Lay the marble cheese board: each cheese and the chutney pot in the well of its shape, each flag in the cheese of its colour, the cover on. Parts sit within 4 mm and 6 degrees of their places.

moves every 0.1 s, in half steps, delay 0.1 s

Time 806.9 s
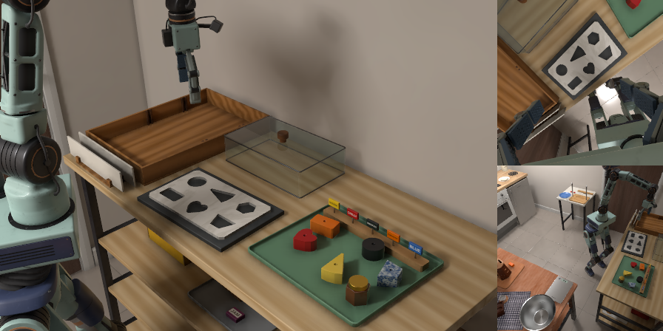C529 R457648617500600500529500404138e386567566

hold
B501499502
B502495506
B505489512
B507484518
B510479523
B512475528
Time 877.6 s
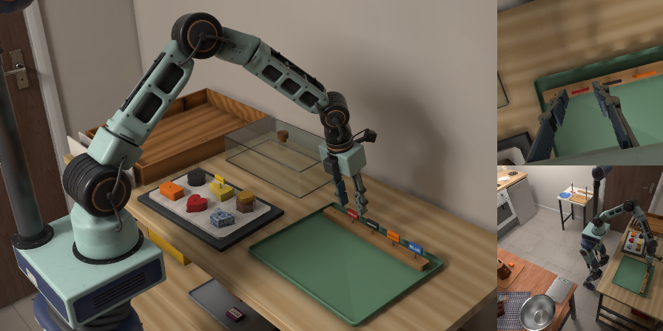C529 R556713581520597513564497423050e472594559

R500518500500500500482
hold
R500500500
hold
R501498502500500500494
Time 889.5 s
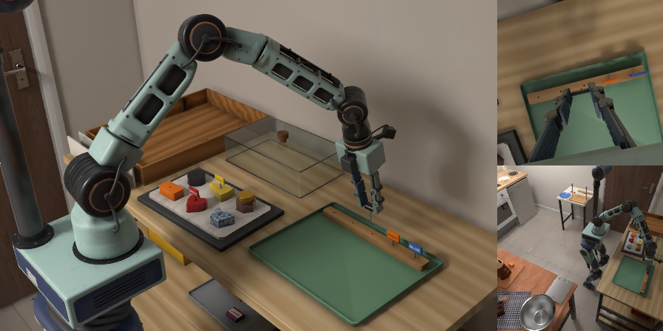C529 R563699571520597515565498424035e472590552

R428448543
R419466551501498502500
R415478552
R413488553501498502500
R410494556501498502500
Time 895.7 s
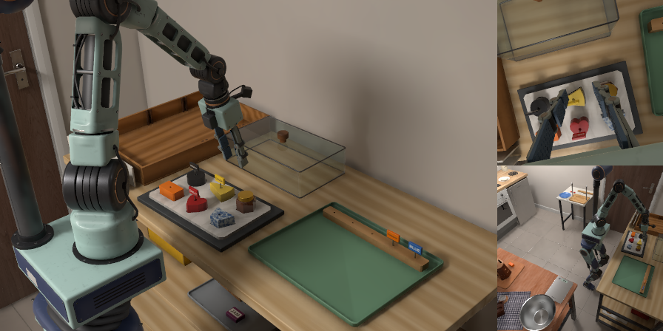C529 R484695616516597520570503429050e429572551

R591502441497502499500e533506502
R592502439497504499500e534508504
R591500441e539508502
R589500442499502498500
R591500441499502498500
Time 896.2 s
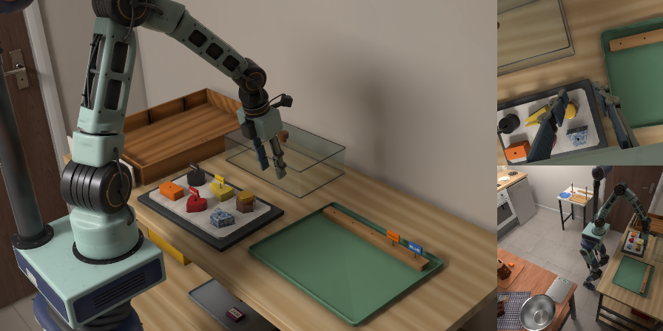C529 R512695599516597518569502427050e442574551

R589500442
R592500439499504498500
R590500440
R591500441497502499500
R589500442
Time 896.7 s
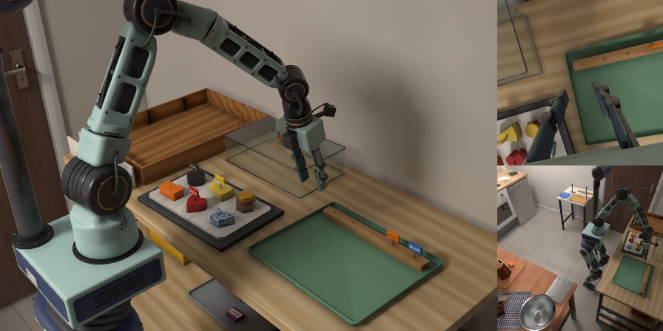C529 R537695582517597518567502426050e456579550

R589502442499502498500
R591504441499504498500e559534497
R591508441e561540496
R587514443499502498500
R585522444
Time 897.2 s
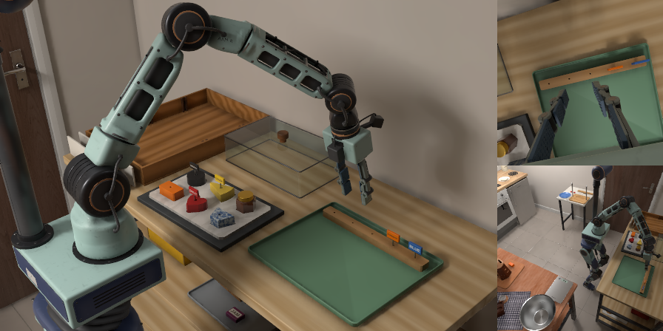C529 R561697567517597516566501425050e473589548

R578532451499502498500
R558542463
R533540479
R513532491
R504520499
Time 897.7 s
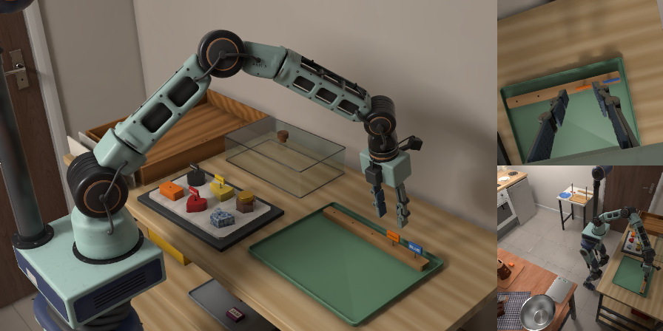C529 R576705557517597516565501424050e485599545

R500508500
hold
hold
R501512502497500499500
R503526501497502497500
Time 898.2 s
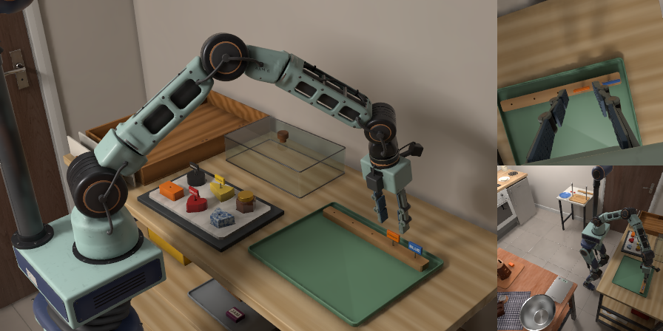C529 R577708557518597516565500424050e486600545

R503534501497502497500
R500532500
R498526501
R500518500499502498482
hold
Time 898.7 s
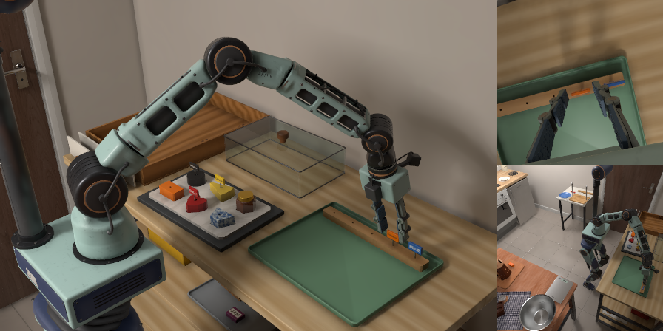C529 R577716557520597514564497423050e488603546

R500502500500500500500
R500498500
R500500500500500500494
hold
hold
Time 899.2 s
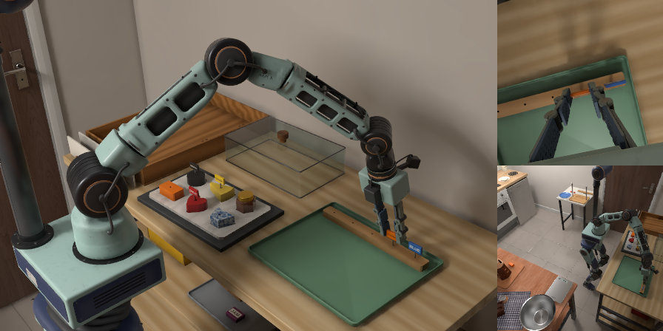C529 R577716557521597513564497423035e488603546

hold
hold
R500486500
R500470500
R498456501
R494448502
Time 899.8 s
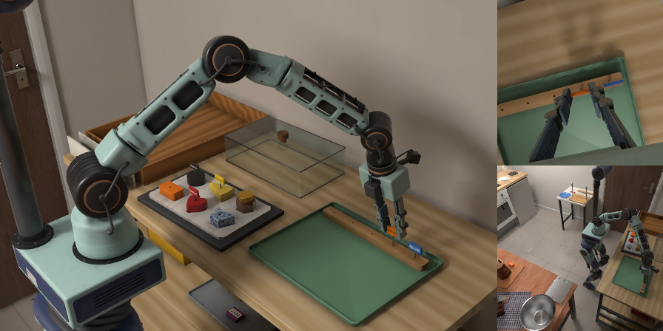C529 R577711557521597513564497423035e486600546

R482436509e468466506
R465426516e454456509
R442432527e440446510
R426448535501498502500
R414464539
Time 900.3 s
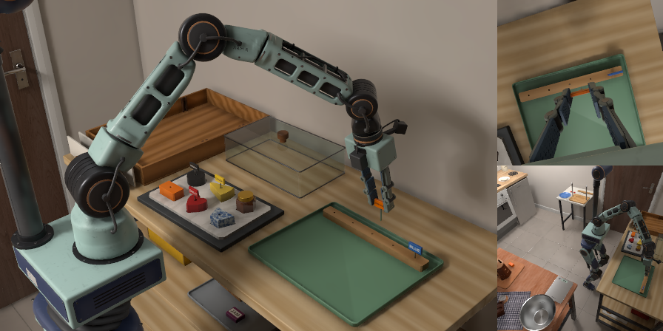C529 R565694562521597514564497423035e472588548

R407476542
R406488545501498502500
R406494545
R406498545501498502500
R405498543501498502500
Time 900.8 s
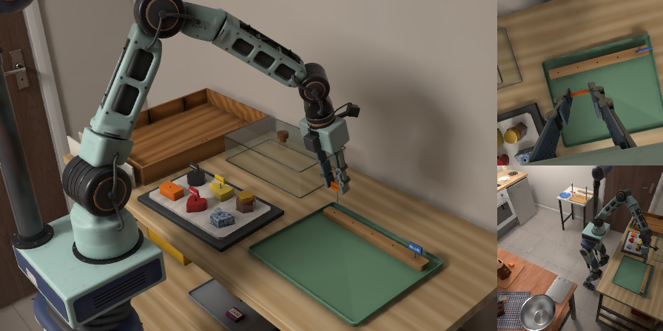C529 R542690573521597515565498424035e456578547

R406500545501498502500
R406500545501498504500
R404500546501498504500
R404500546501498502500
R404500546501496502500
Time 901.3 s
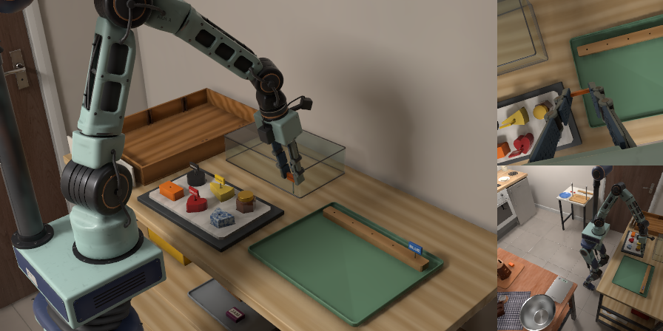C529 R514690586520597516566499425035e437570542

R404500546
R406500545501498502500
R403500544503498501500
R403500544
R406500545501498502500
